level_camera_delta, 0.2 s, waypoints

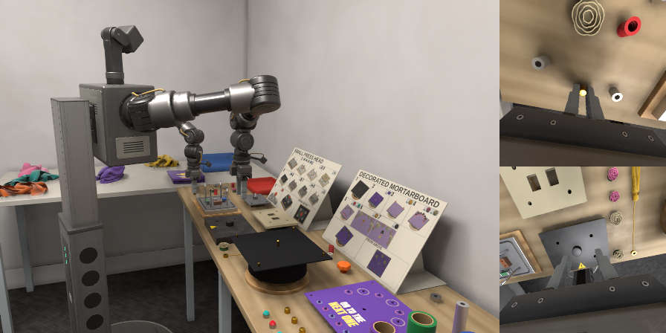R -28 444 1407, 0 100 0, 32 0 -95, 46. L -284 590 1914, 0 100 0, 33 0 -94, 13. Base. Camera 611, 0 23 97, 100 -1 0

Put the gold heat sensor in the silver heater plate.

R500500500 L500500500500500500495 B500500500
